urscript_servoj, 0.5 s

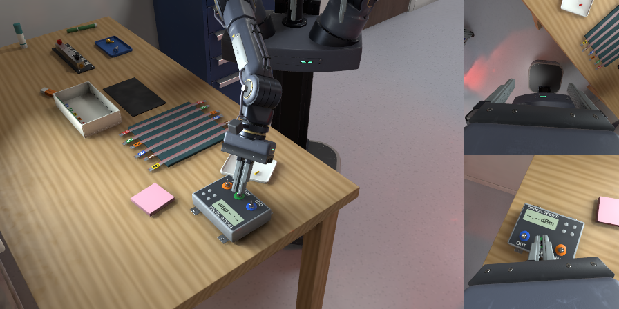R joints -15 85 0 28 -45 50 51, 778 -48 864, 51 -15 -85, -28 -96 0, 4. L joints -35 14 -2 101 -17 77 38, 368 85 1111, 0 0 -100, 0 -100 0, 110. Torso joints 533. Camera 1536 107 1597, -75 -17 -63, -20 98 -3
servoj([-0.2698, 1.4802, -0.0069, 0.4924, -0.7929, 0.8709, 0.8864]) # right
rq_move(245) # right
servoj([-0.6028, 0.2408, -0.0379, 1.7677, -0.2932, 1.3361, 0.6639]) # left
rq_move(0) # left
set_torso([0.533])

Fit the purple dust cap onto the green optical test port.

servoj([-0.2713, 1.4768, -0.0134, 0.5065, -0.7979, 0.8561, 0.8999]) # right
rq_move(214) # right
servoj([-0.6035, 0.2399, -0.0375, 1.7688, -0.2933, 1.3360, 0.6646]) # left
